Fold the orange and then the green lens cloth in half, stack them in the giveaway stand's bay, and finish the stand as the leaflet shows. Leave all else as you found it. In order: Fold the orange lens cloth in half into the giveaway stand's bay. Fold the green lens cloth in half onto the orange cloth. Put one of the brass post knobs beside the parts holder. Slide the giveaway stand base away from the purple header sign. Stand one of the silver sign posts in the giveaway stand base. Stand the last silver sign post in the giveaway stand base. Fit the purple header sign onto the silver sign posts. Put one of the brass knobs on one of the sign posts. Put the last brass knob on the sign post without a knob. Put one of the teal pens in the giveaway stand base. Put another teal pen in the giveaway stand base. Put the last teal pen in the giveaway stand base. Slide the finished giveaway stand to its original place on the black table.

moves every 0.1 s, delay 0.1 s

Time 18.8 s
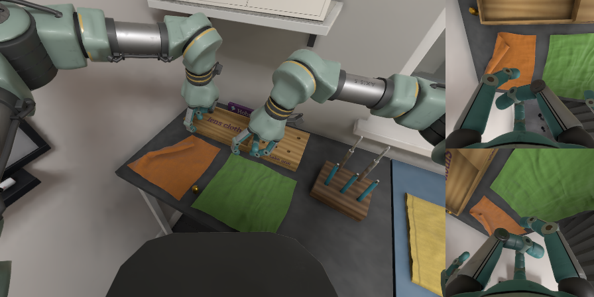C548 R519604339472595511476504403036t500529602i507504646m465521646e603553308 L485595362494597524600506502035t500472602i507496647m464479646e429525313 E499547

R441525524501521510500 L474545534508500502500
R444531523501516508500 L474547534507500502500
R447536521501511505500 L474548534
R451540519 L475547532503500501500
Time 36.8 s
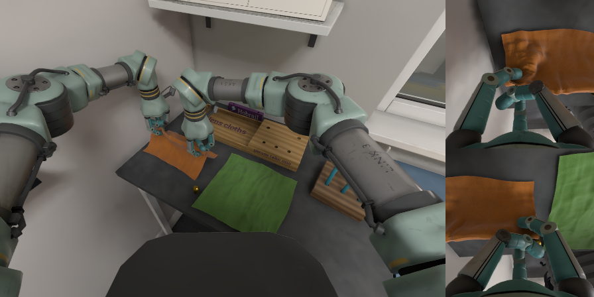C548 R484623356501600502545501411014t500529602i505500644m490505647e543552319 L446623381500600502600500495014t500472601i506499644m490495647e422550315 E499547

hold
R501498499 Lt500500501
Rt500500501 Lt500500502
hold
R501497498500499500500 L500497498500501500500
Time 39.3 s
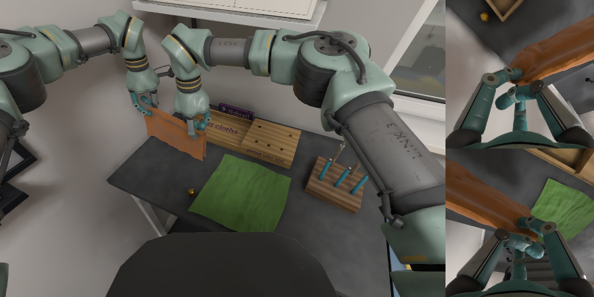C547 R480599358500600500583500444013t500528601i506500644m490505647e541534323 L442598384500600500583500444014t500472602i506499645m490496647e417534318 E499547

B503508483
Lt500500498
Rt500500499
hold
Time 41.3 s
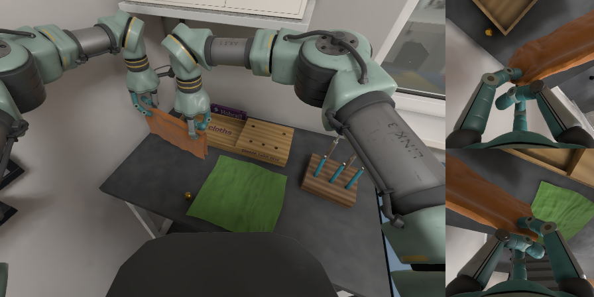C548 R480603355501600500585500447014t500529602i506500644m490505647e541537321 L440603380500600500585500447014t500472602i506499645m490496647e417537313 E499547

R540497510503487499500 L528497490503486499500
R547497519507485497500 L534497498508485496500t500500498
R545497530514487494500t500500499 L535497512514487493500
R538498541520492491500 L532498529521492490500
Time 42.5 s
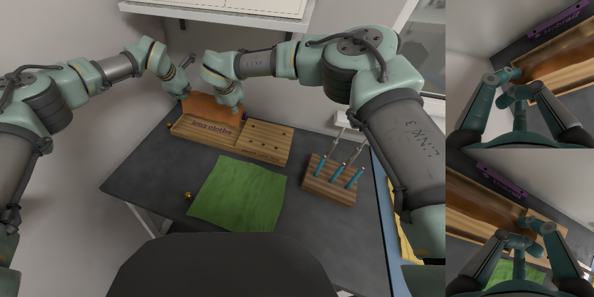C548 R508604394521579557594500465014t500529602i506500645m490505647e552537321 L464604410521580556594500465014t500472603i507499645m490496647e418552315 E499547

R512517527514500495500t500500499 L512518528515500495500
R507521513507500498500t500500498 L507521513508500498500
R501522500500500501500 L501523500500500500500
R497523489493500503500 L497522489493500503500t500500501
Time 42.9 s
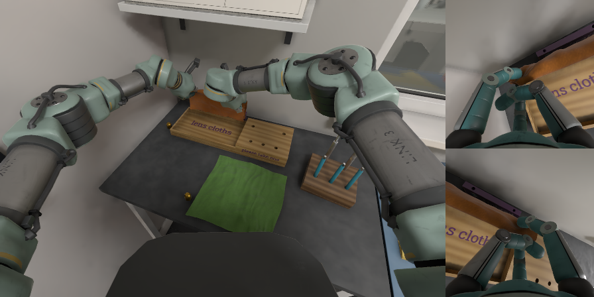C549 R517611407527567569593500464014t500529601i506500645m490505647e553545323 L473611423527567569593500464014t500472601i507499645m490496647e428563318 E499547

R493521481488500505500t500500501 L493521480487500505500
R492521476484500507500 L492520476484500507500
R491519474481500507500t500500502 L491519473482500508500t500500501
R491519473480500508500 L490519472481500508500
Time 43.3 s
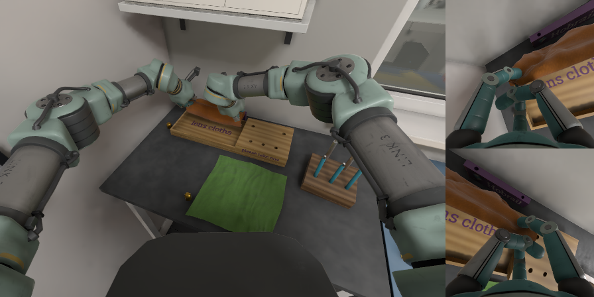C549 R510618400523577560593500465014t500529601i506500645m490505647e549547323 L467618417523577560594500465014t500472602i507499645m490496647e425562316 E499547

R490519473480500508500 L490519472480500508500
R490519473481500508500 L490518473481500508500t500500499
R491518474482500508500t500500499 L491517473481500507500t500500498
R493515478484500507500t500500498 L492515476484500506500
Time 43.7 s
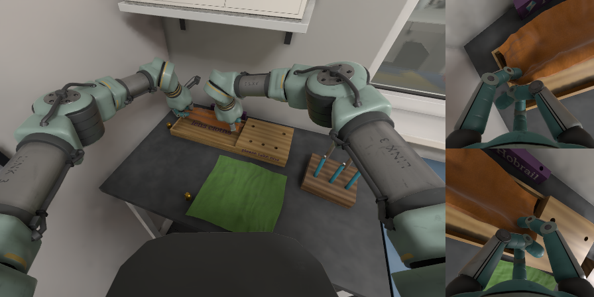C549 R507625391516590541593500464014t500528603i506500645m490505647e550550323 L463625408515590541594500465014t500472602i507499645m490496647e428561317 E499547

R494512482487500505500 L495511481487500505500
R496507488492500503500 L497506486492500504500t500500501
R498503492496500502500t500500501 L499502491
R500501496498500501500 L499500494498500501500t500500502
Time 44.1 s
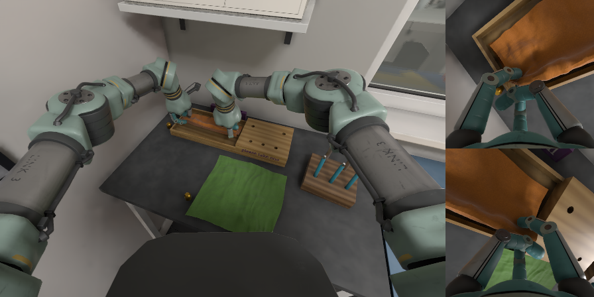C549 R505629385511595528593500464014t500529601i506500645m490505647e549553323 L461629402511595528594500465014t500472601i506499645m490496647e433561318 E499547

hold
Rt500500501
hold
Lt500500499i500497502m492494500
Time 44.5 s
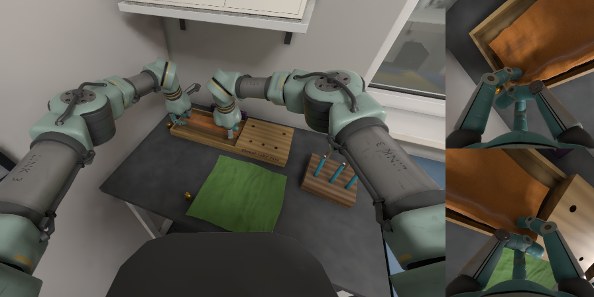C549 R505630385510596527593500464014t500529602i506500645m490505647e550554323 L461630402510596527594500465014t500472603i506499645m490496647e434561318 E499547

Rt500500499 Lt500500498m492494499
Rt500499498 Lm492494499
Lm490493500
Lt500500501m488493501
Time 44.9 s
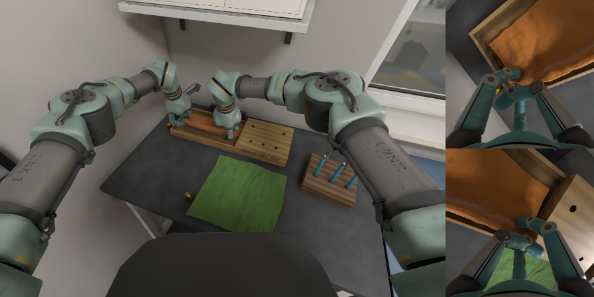C549 R505630385510596527593500464014t500528601i506500645m490505647e549554323 L461630402510596527594500465021t500472601i507497647m483490646e434561318 E499547

Rt500500501 Lm487492501
Lm486492501
Lt500500501m490495500
Rt500500501
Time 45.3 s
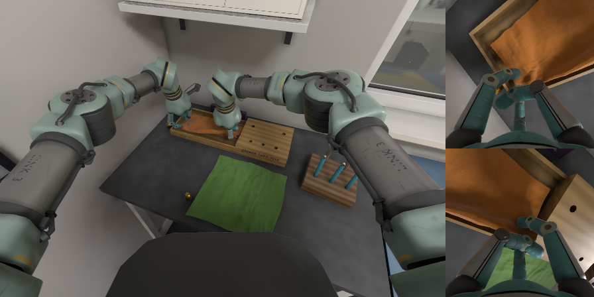C549 R505630385510596527593500464014t500528602i506500645m490505647e549554323 L461630402510596527594500465033t500472602i507496647m468481647e434561318 E499547

hold
hold
Rt500500499
Rt500500498
hold
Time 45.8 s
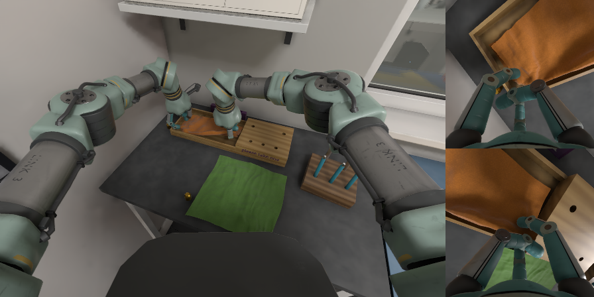C549 R505630385510596527593500464013t500528602i506500645m490505647e549554323 L461630402510596527594500465036t500471602i507496647m464480647e434561318 E499547

hold
Rt500500501i501504502m492506499
hold
Rt500500502m491506499
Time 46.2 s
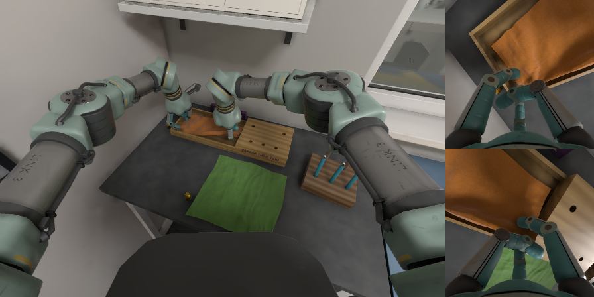C549 R505630385510596527593500464016t500528601i506502645m488507646e549554323 L461630402510596527594500465036t500471603i507496647m464480647e434561318 E499547

Rm489506500
Rm488507501
Rm487508501
Rt500500498m487508500
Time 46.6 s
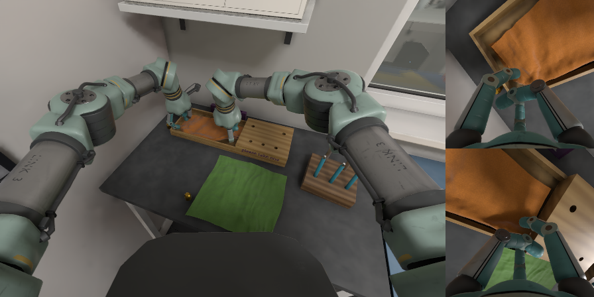C549 R505630385510596527593500464026t500528603i506504646m476514646e549554323 L461630402510596527594500465035t500472603i507496647m464480647e434561318 E499547

hold
hold
hold
hold
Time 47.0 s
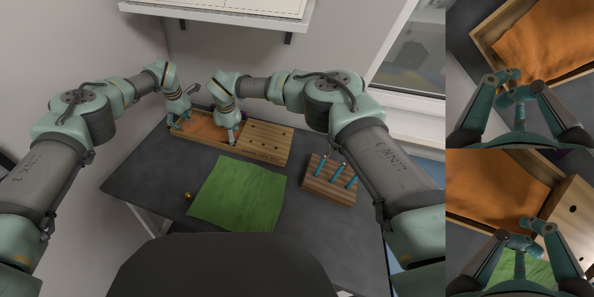C549 R505630385510596527593500464035t500528601i506504646m465521646e549554323 L461630402510596527594500465036t500471602i507496647m464480647e434561318 E499547

Rt500500501
hold
Rt500500501
R500496497t500500501 L500496496
R499493495499500501500 L499493494499500501500
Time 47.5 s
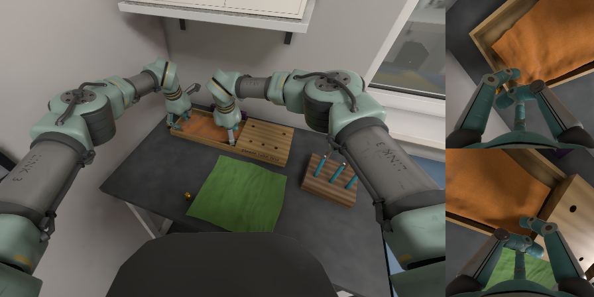C549 R505630385510596527593500464035t500528602i506504646m464521646e549554323 L461630402510596527594500465035t500472603i507496647m464480647e434561318 E499547

R498488491498500501500 L496488490498500501500
R496482486496500502500 L495482485496500502500
R493478479493500503500 L492477477492500503500
R489476470488500505500 L489475469489500505500
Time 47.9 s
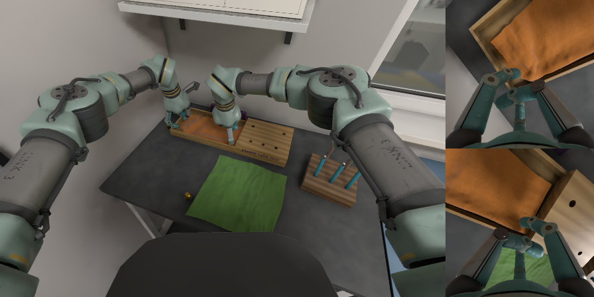C549 R508627383509597524593500464035t500528602i506504646m465521646e554553324 L464628400509597524593500464036t500471602i507496647m464480647e435560320 E499547

R489478461485501506500 L489478460485499506500
R492482453483503507500 L491482452483497506500
R504487449485508507500 L503487448484493505500
R520492447489514505500e545501497 L518491447488488504500
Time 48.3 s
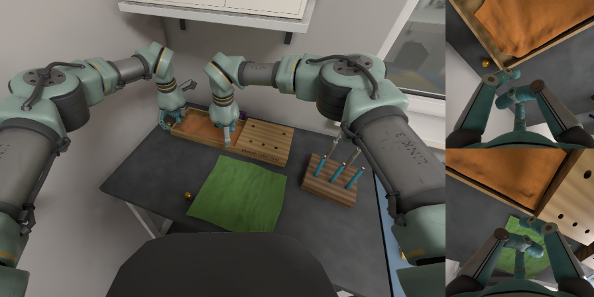C549 R501620369503600508593500463035t500528602i507504646m464521646e554547323 L457620386503600509594500466036t500471602i507496647m464480647e426551317 E499547

R536494448494519503500e558502494 L534495448493484502500
R547497449497523502500e564501490 L544496449497480501500
R553498450499525501500e567500485 L550498449499478500500
R554498450500526500500 L552498450500478500500
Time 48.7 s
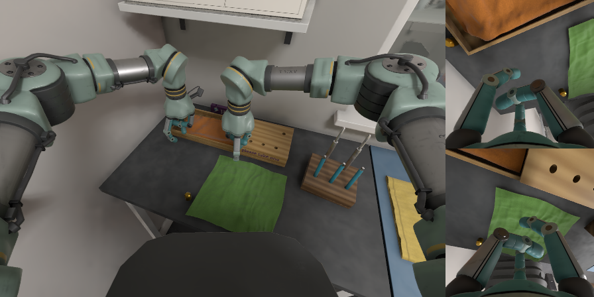C549 R512618353500600501583501444035t500528602i507504646m464521646e571546322 L467618370500600501599500484035t500472603i507496647m464480647e422546316 E499547

R553501451500525500500 L552502451500479499500
R549506453500522500500 L550507453500481499500
R545514458500517500500 L545515457500485499500
R539523463 L539524463500490500500e520522505
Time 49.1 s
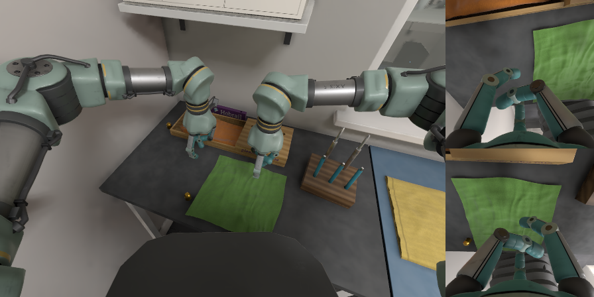C547 R530619342500600502563502422035t500528602i507504646m464521646e593546317 L486619359500600502600500504036t500471602i507496647m464480647e426545323 E499547

R532527470499505499500 L531527471e520526505
R524525477 L522524479e515522504
R515517485 L514516486
R507510491 L506508492
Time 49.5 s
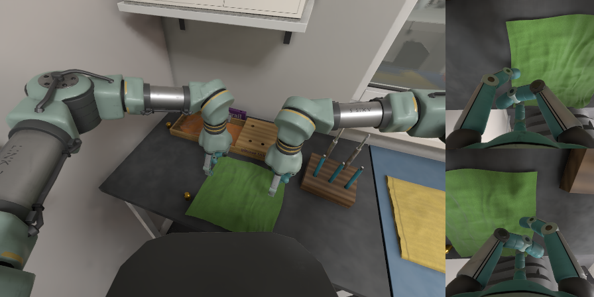C547 R539623332500600501558501418035t500528602i507504646m464521646e603547311 L494623350500600502599500511035t500472603i507496647m464480647e429548323 E499547

hold
R500500498
hold
hold
hold
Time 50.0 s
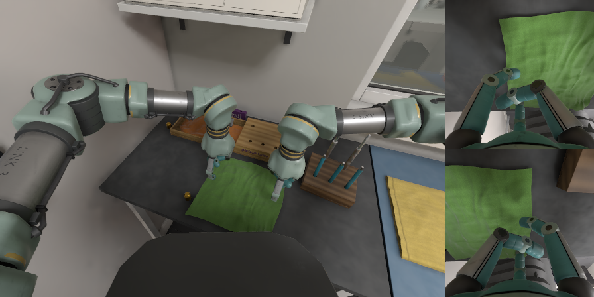C547 R540625330501600501558501418035t500528602i507504646m464521646e605549310 L495625348500600501599500511036t500471602i507496647m464480647e431550323 E499547

hold
R498498499
L498499500
hold
hold
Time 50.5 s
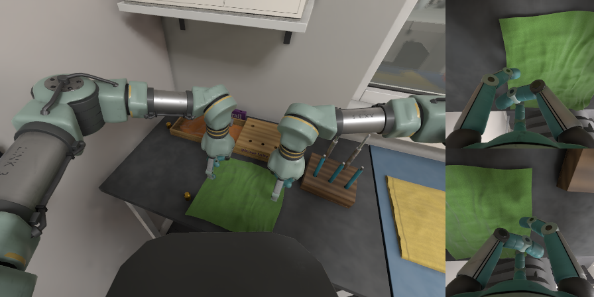C547 R540625330501600501558500418035t500528602i507504646m464521646e605549310 L495625348500600501599500511036t500471602i507496647m464480647e431550323 E499547

hold
hold
Lm489493500
Lm480488500
hold
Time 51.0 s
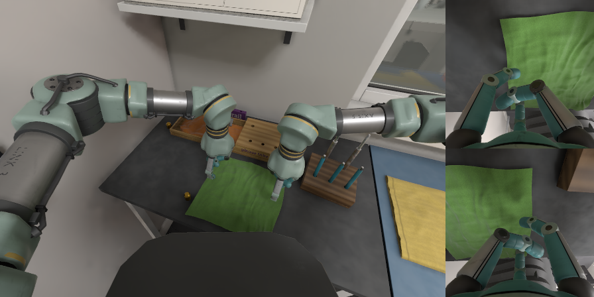C547 R540625330501600501558501418035t500528602i507504646m464521646e605549310 L495625349500600501599500511037t500472603i507496647m462479647e431550323 E499547

R499499500 Lm486492499
Lm490494500
Lm492495500
Lm493496500
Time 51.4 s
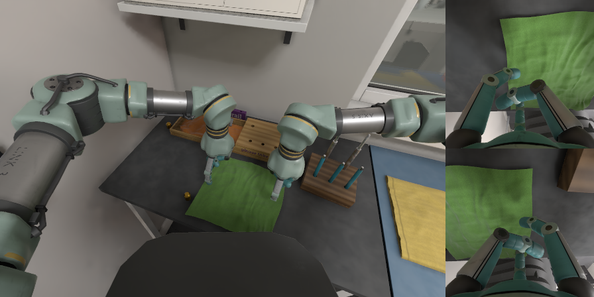C547 R540625330501600501558501418035t500528602i507504646m464521646e604549310 L495625349500600501599500511052t500471602i507496647m442467647e431550323 E499547

hold
hold
Rm490505500
Rm480511500
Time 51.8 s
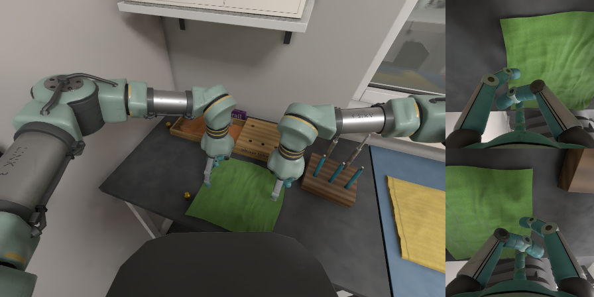C547 R540625331501600501558501418035t500528602i507504646m464521646e604549310 L495625349500600501599500511058t500471603i507496647m436463647e431550323 E499547

hold
Rm486508500
Rm490506500
Rm492504500
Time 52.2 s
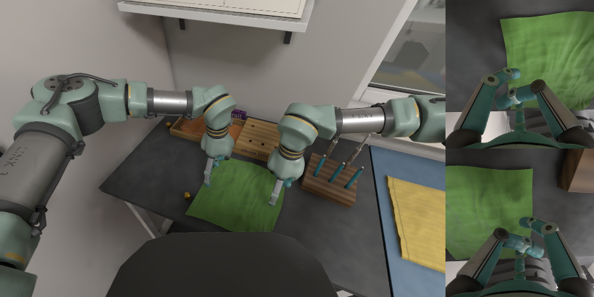C547 R540625331501600501558500418050t500528602i507504646m444532647e604549310 L495625349500600501599500511058t500472603i507496647m435463647e431550323 E499547

Rm493504500
Rm495503500
hold
hold
hold
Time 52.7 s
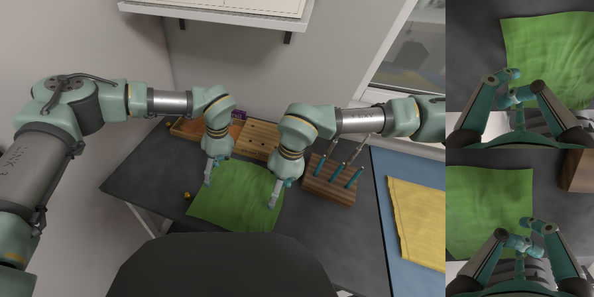C547 R540625331501600501558500418058t500528602i507504646m435537647e604549310 L495625349500600501599500511058t500471602i507496647m435463647e431550323 E499547

hold
R498503497 L499504498
R497509496 L499509498500500499500
R497517496 L499517497
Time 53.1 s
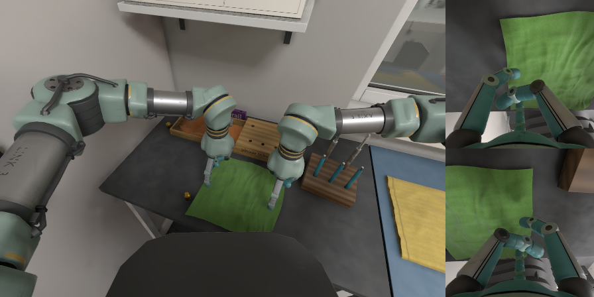C547 R540626330501600501558501418058t500528602i507504646m435537647e604549310 L495626348500600501599500511058t500472603i507496647m435463647e431550323 E499547

R497521497 L499521497
R498520498501501500500 L499520498
R499516498 L499515498
R500511498 L499510499
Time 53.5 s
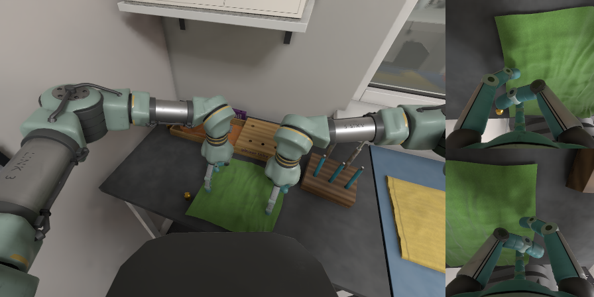C547 R539632330500600501557501418058t500528602i507504646m435537647e603553310 L495632348501600501599499511058t500471602i507496647m435463647e430554323 E499547

R500507499500500500500 L499506499
hold
hold
R499499499
